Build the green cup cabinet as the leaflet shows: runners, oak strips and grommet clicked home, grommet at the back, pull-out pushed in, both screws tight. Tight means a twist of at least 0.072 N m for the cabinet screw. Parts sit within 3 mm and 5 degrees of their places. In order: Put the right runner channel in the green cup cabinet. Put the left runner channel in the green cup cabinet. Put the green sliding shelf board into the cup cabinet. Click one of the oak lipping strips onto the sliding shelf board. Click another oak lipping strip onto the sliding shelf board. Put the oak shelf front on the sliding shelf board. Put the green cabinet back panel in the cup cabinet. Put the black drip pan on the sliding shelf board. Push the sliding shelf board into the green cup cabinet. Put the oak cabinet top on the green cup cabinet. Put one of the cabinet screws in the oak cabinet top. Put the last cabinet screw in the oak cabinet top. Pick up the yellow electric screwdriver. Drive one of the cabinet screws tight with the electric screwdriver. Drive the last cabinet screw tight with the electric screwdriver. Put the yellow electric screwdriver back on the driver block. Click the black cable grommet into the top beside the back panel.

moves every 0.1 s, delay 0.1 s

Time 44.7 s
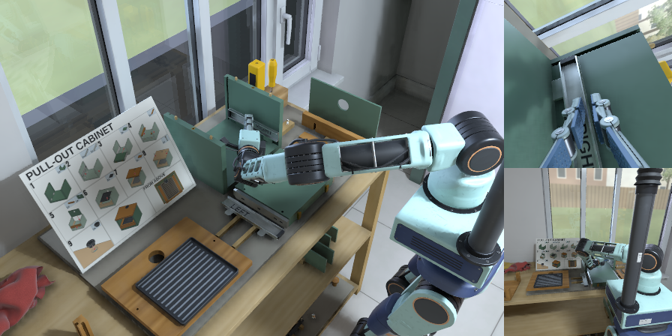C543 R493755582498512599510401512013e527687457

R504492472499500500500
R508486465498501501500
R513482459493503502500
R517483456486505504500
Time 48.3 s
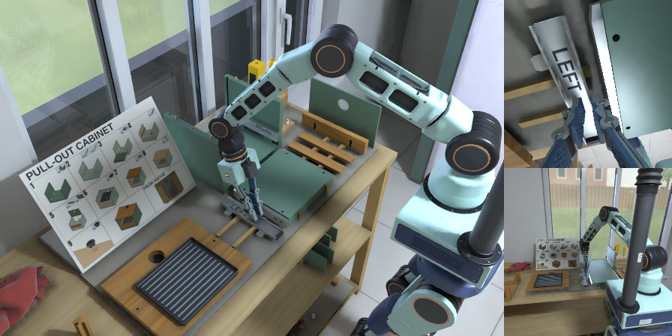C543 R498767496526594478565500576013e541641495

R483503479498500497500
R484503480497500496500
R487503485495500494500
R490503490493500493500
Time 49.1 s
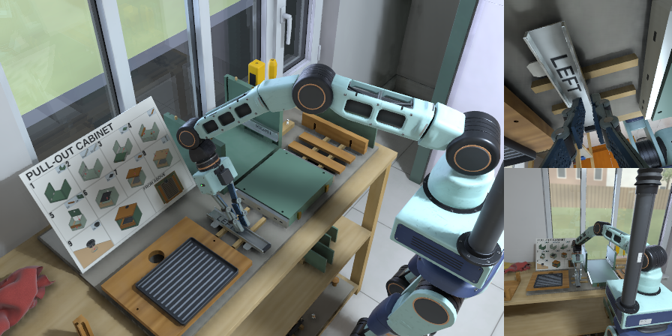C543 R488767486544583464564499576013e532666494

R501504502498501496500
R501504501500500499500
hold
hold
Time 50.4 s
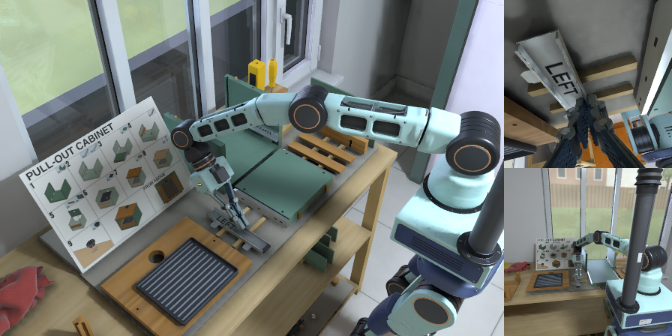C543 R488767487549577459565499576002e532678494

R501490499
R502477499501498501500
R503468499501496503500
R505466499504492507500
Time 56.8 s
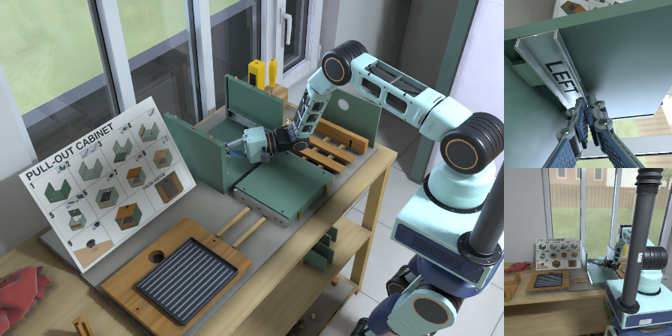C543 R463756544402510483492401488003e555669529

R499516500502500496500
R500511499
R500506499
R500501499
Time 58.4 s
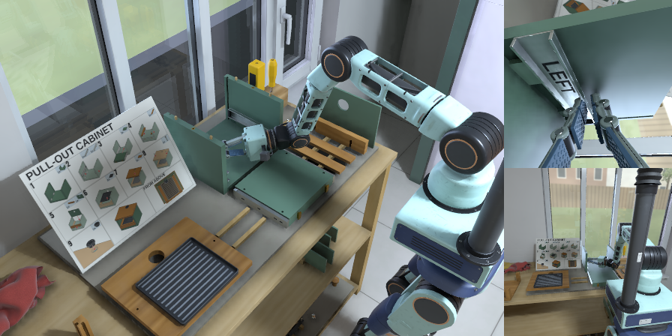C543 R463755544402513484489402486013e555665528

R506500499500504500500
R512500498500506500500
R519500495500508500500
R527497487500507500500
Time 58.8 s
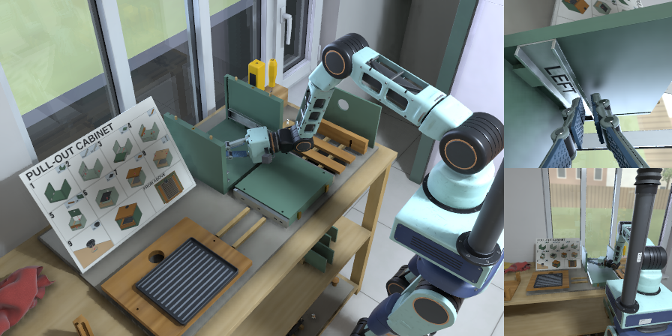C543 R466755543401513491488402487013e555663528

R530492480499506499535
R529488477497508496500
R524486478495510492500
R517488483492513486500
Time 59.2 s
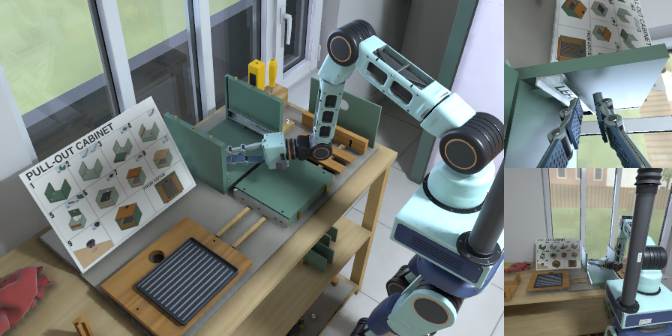C543 R479751535402517503483402491026e557654527

R510491489489517482500
R507493492487520480500
R507495494487521482500
R508499498487525487500
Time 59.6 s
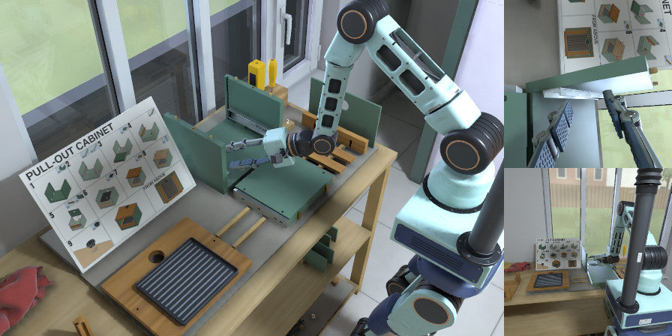C543 R483746531413543523459410514048e559632515

R509504502487530492500
R509508505487533496500
R510509507487534499500e488498477
R510509507488535500500e489500480
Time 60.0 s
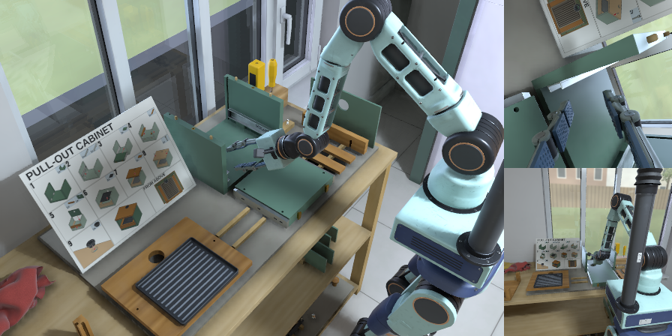C543 R487748532433557548465420548048e556623501

R510509507488534500500e490500480
R509508506486530499500e494498485
R507506507484526500500e500495493
R506503507483523500500e506493500
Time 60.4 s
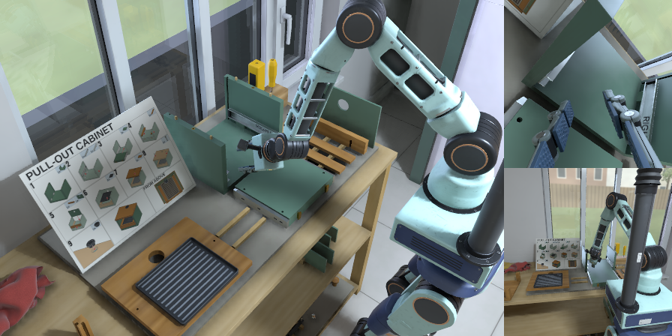C543 R491751535459568561494432573048e553622493

R505502507482520500500
R504500507481519501500
R505500507481519501500
R504500507481518501500
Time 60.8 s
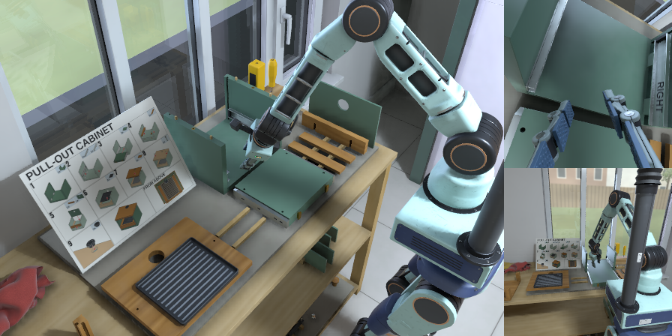C543 R493752539476583550520454587048e556620495

R504500507481518501500
R504501507481518501500
R505501507481518501500
R505500507482518501500
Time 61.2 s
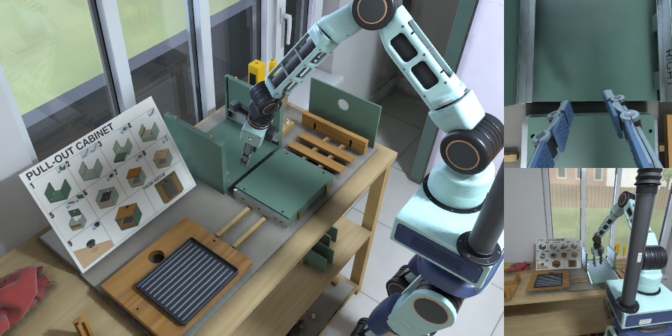C543 R496752542486594530544479587048e563621508

R504500506483516501500
R503501504487512501500
R502501503492508501500
R501501501496504500500
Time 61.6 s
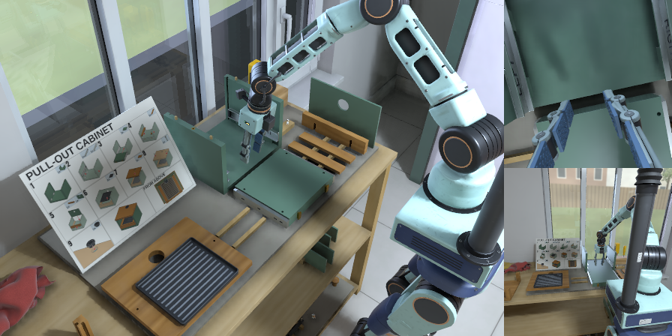C543 R497753544489599511562498578048e571627522

hold
hold
hold
R501506500
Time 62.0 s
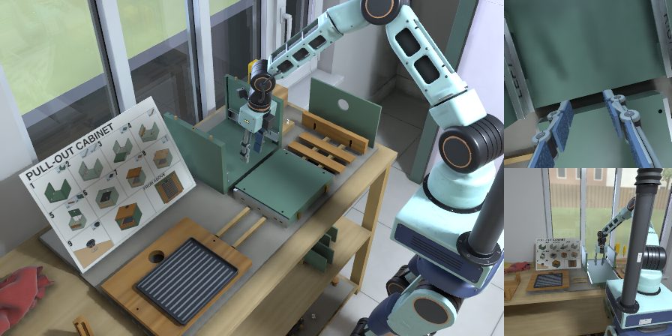C543 R497753544490599509564500577048e572628523

R502514501
R503523502500501500500
R503527503500501499500
R506523501
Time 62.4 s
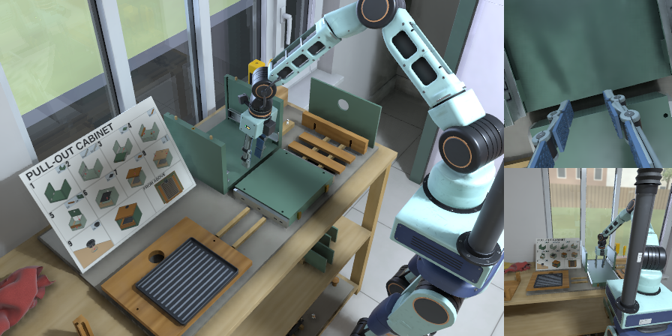C543 R498760545490599509564499576048e570631525

R508514497500501500500
R513506491e500493494
R517502486e502487491
R523501480e504484490
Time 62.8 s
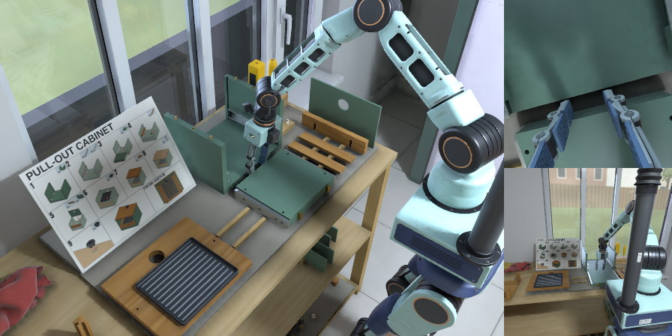C543 R502765543490599510565499576048e569633525

R527501478e504483489
R527501477
R527501478
R525501479
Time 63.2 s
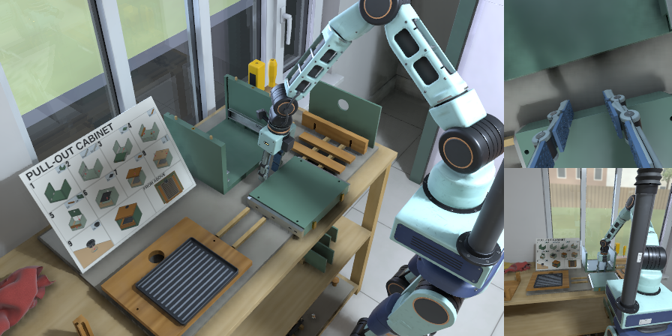C543 R512765534489599510565500576048e570626520

R523501481
R518501485
R513501490
R507501494
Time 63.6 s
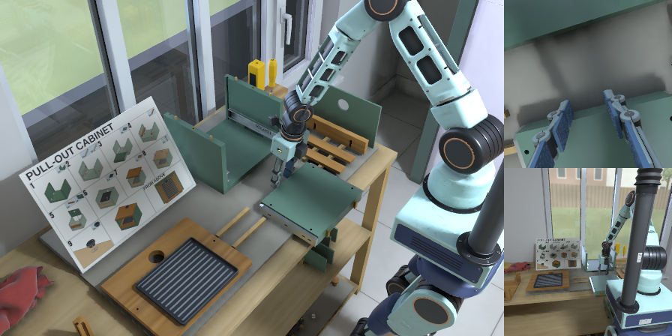C543 R520765528489599510565500576048e571620515

hold
hold
hold
R503501497
R504501497
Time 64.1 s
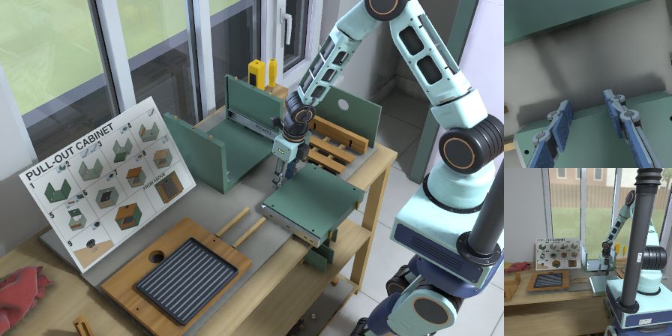C543 R521765527490599510565499576048e571620515

R505500496
R504499497
R501496499
R498491501500500499500
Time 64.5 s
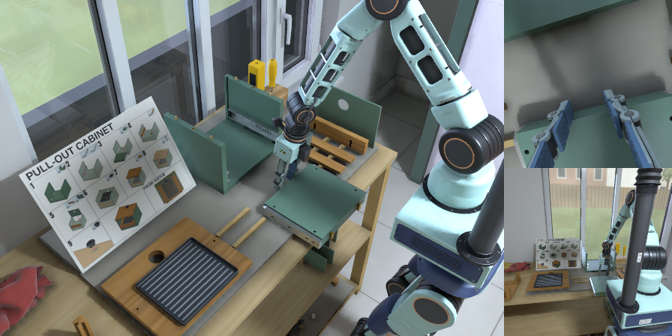C543 R522765526490599509565499576048e572619514

R497484500502499498500e504491493
R499480495504499496500e500487483
R503484482509498492500e484486465
R506490470515496487500e469491449
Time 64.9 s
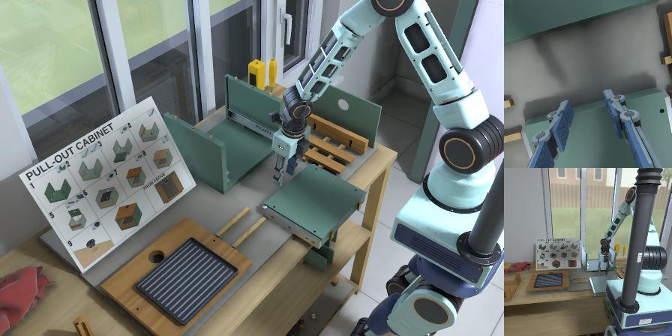C543 R521758525494599514564493576048e573616511

R508496461520495482500
R512499458523494480500
R519499457524491481500
R526499455523488481500
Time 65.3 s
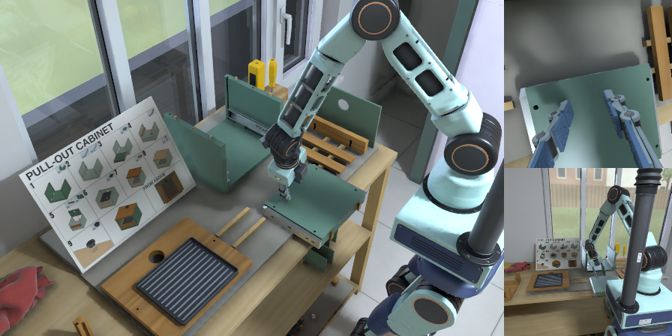C543 R525756508516589542551456574048e558615488

R534498453522485481500
R539498453520484481500e473528439
R542497453520483481500
R540498454519484482500
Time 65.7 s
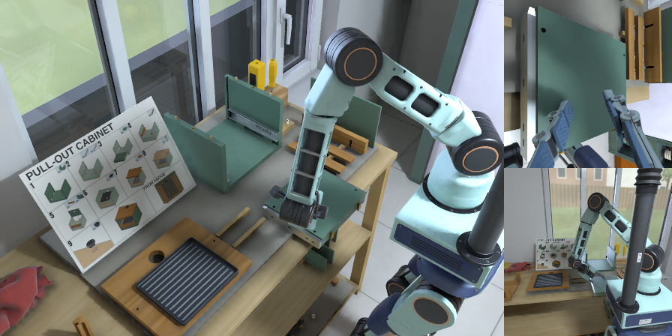C543 R540755488524565572519424562048e544625463

R535502459520485485500
R529508466521486489500
R517518479521489495500
R506527491521491502500
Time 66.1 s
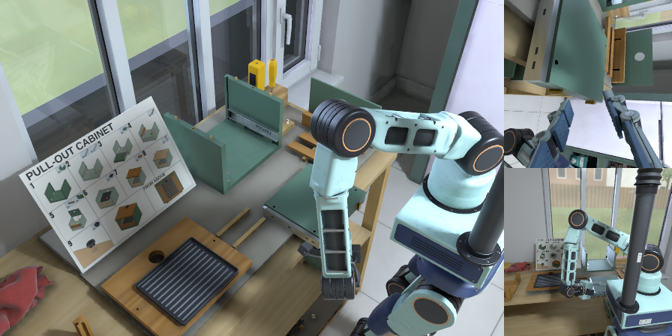C543 R554757471515535592491407537048e538645435

R499531499521491506500
R497530501520491507500
R497524501515493506500
R497515501508495504500e512533483
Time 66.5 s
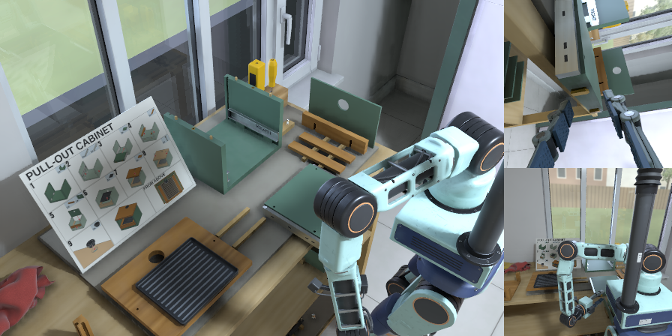C543 R554770470501505600497400505048e541677415

R498507501503497502500e507512491
hold
hold
hold
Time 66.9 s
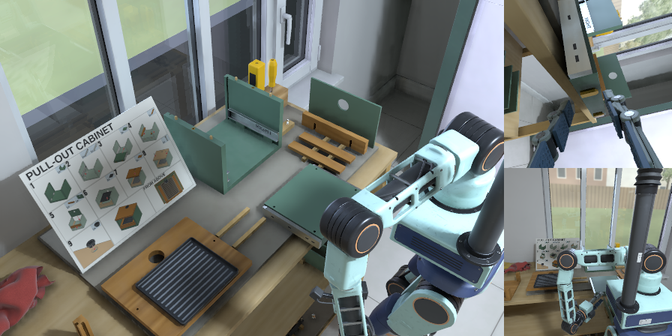C543 R553772470497500600500400500048e544686411

hold
R498500502500501500500 B498500500
R496501504 B495500500
R494500506 B491500500
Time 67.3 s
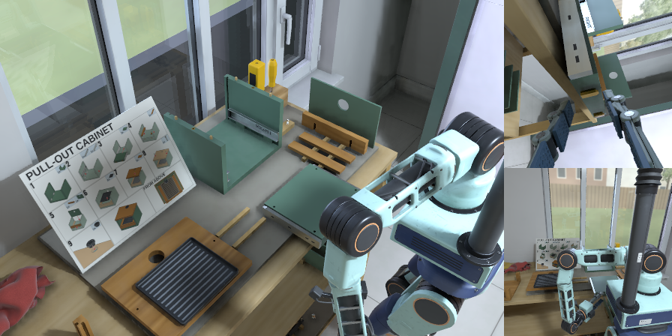C543 R553772470498500600500400500048e544686411

R492500507 B489500500
R490500508 B487500500
R490501508 B487500501
R491500507 B488500501
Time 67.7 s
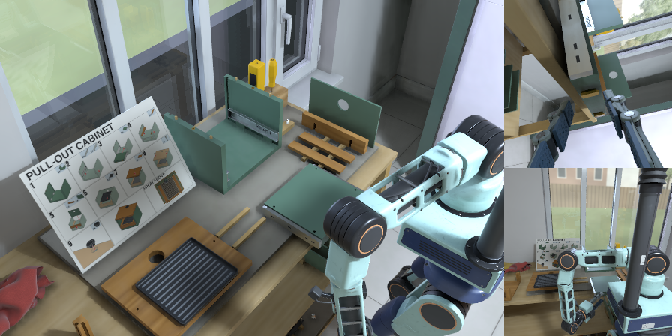C543 R553772470498500600500400500048e546686411

R493500506 B490500500
R495500504 B493500500
R498500502
hold
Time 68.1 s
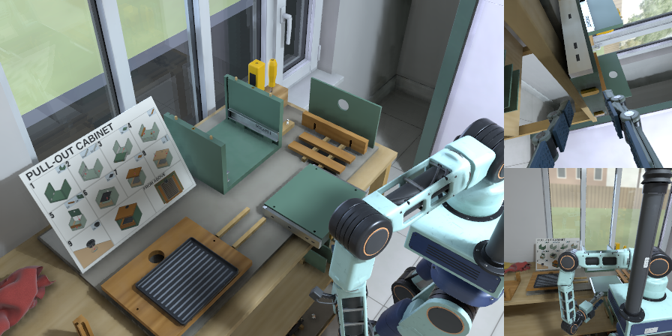C543 R553772469498500600500400500048e548685409

hold
hold
hold
R497499505500499500500
R493498510500498501500
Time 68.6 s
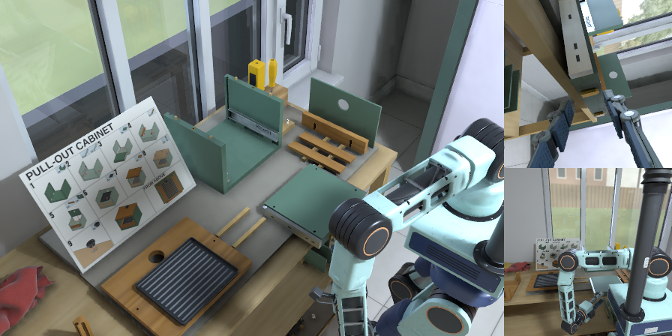C543 R553772470498500600500400500048e548685409

R490497516500496501500
R490497519501495501500
R497498522501492501500
R506499523500490501500
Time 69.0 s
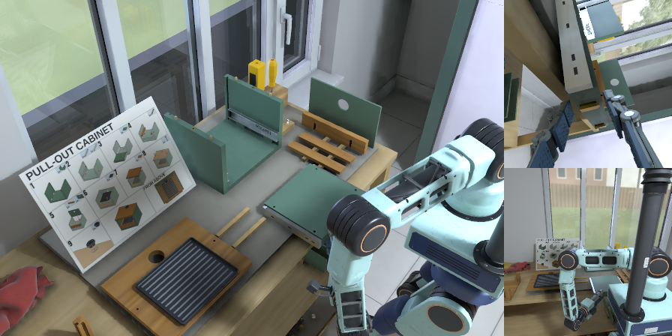C543 R549771476493499600501400499048e547684411

R510499522500490500500
R510499519500491500500
R507500513500494500500
R504500509500497500500
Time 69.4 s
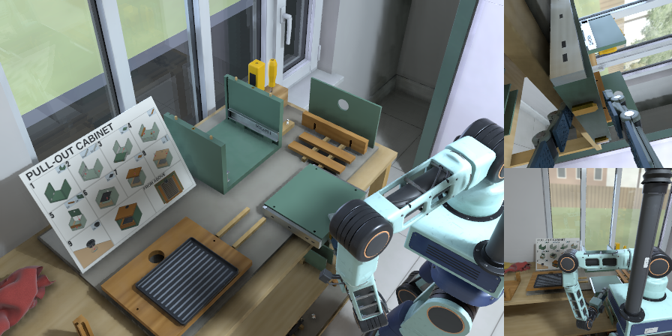C543 R552771485478499598502400499048e549686408

hold
hold
hold
R499499503501501500460
R499499503501501500460
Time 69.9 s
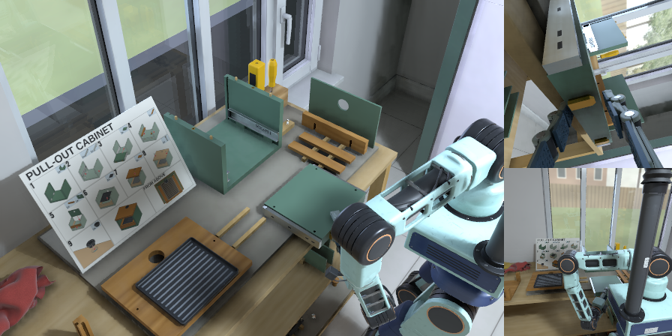C543 R554771486475500597501400500048e549687408

R499500503501500500460
R498499503501500501460
R499500501501500501490
R499500501500500501490
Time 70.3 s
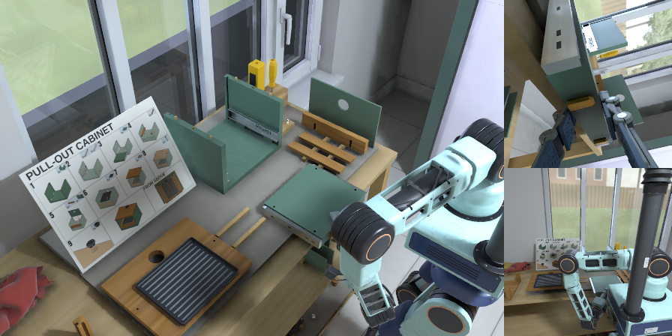C543 R554771487475499597501400500036e549687408

R499500501500500500490
hold
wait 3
R499497501
R499493501
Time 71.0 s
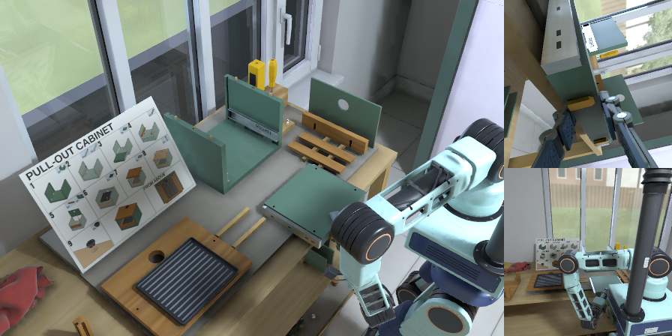C543 R554771487475499597501400500036e549687408

R498485502
R496480503
R492480507503501502500e499487501
R488482512504502503500
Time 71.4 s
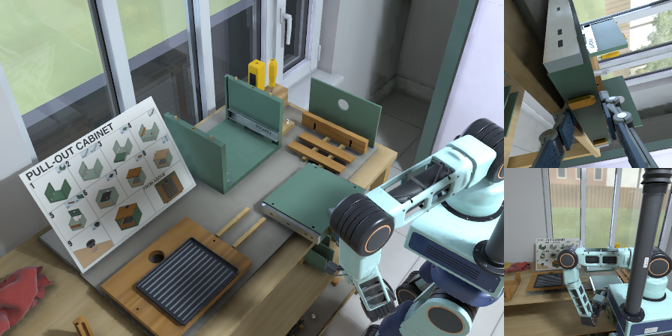C543 R553767487475503597499400503036e548680409

R484485515
R481488517504501502500
R480491517504502502500
R480493517504502502500
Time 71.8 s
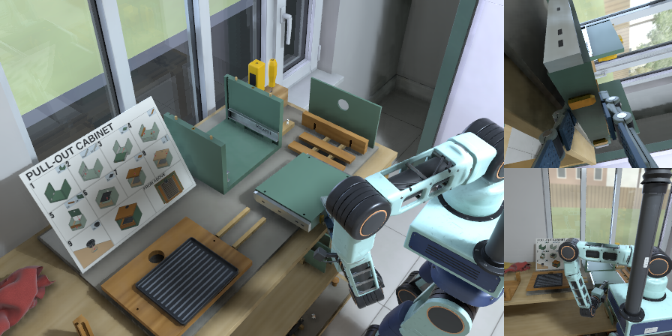C543 R546761493477502597500400503036e546674413

R480495516
R481496515503501502500
R481497513503502502500
R483498511
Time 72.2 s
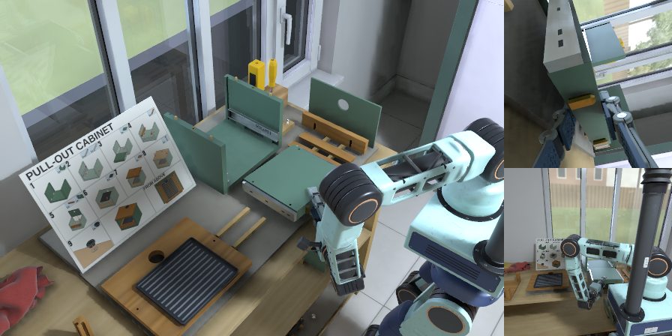C543 R537759501480502598500400502036e543672419

R486499508
R492498505504500502500
R497498503
hold
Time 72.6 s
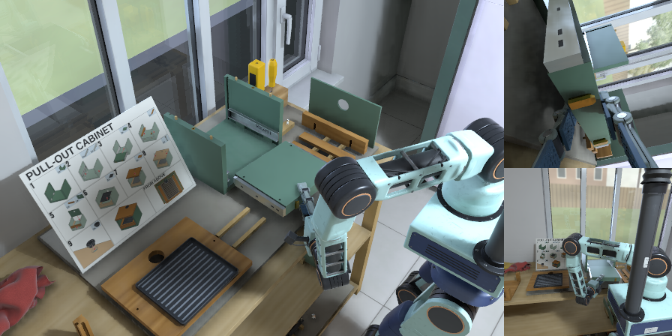C543 R531760504481502598500400502036e541671423

R500498500504500502500
R500497499505500502500
R500498499505500502500
R501498500
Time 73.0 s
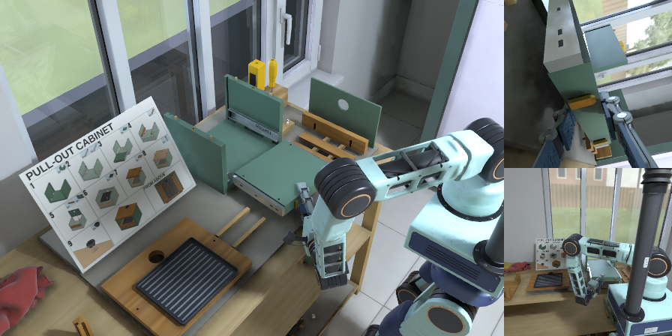C543 R531760505482501598501400501036e541673423

R501497500504500502500
hold
R500497500504500502500
R499499502505499502500
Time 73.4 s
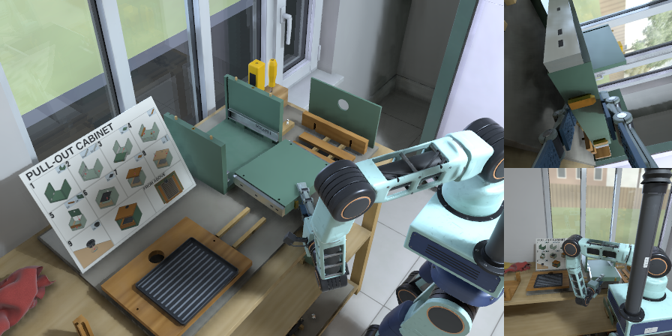C543 R531760505482499598501400500036e541673422

R498500504506499501500
R494499506
R491498508
R489497507
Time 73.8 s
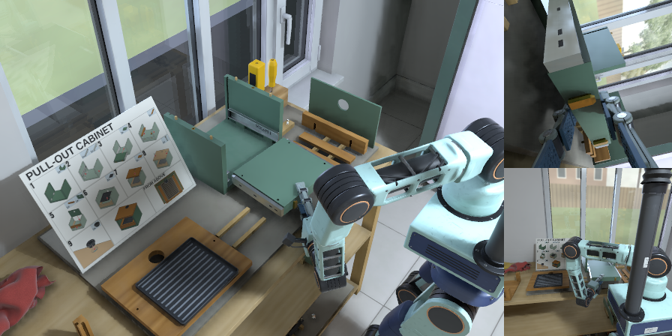C543 R530760506481497598500400497036e541676423

R491498505504499502500
R495498507504496502500
R498498512503494501500
R498498513502495500500
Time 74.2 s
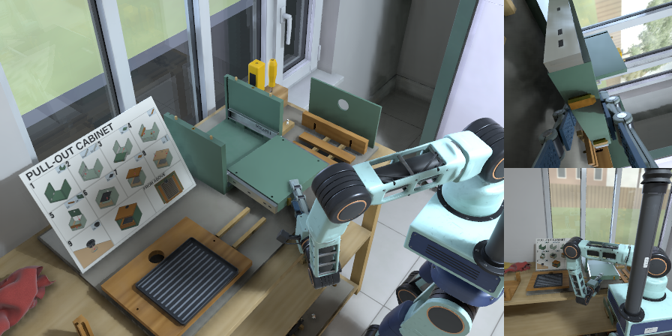C543 R526760509479496598502400496036e540677424

R497498511503497501500
R495499510
R494498509502499501500
R496498505e500497500
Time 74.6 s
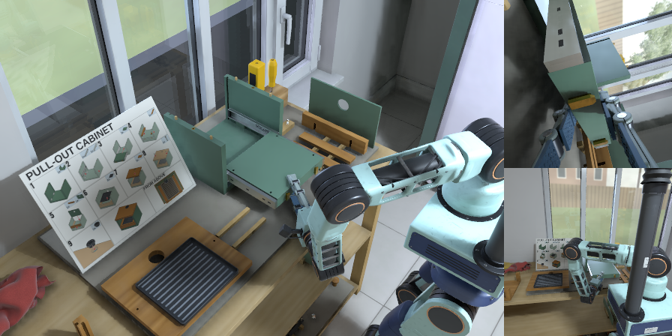C543 R524760514473496596502400496036e540678425

Re501497498
Re501497498
Re501497498
Re501497498
Re501497498
R499498501501501501500
R497499502e500499499
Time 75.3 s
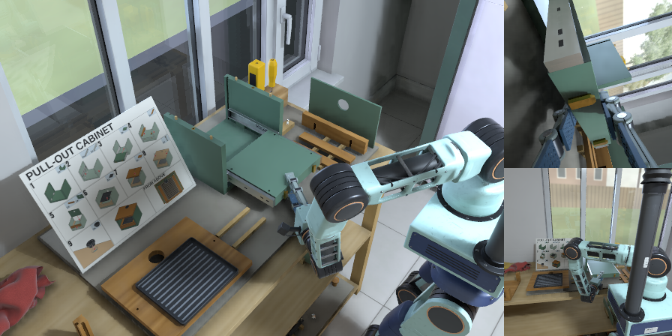C543 R524760515472496596502400496036e539678426

R494500505502500502500e499502500
R488501510e497503505
R482500515e496501509
R478500518e495502510
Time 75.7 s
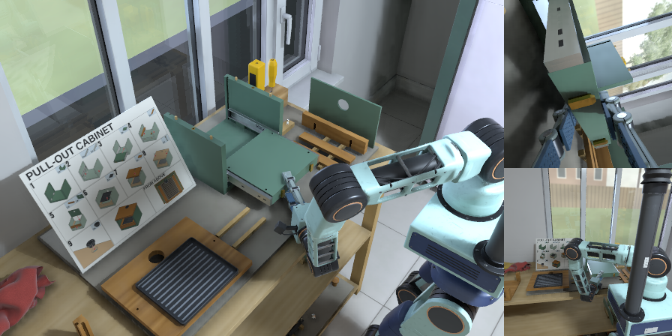C543 R521761518473495596503400496036e539679427

R478500519e496503513
R482500516e497502510
R487501511e498500507
R494501505e498500501
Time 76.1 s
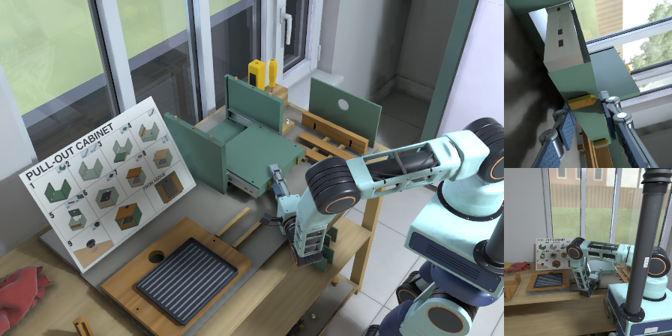C543 R511760525473495596503400495036e537680433

Re499500498
hold
hold
R499502500499500501521
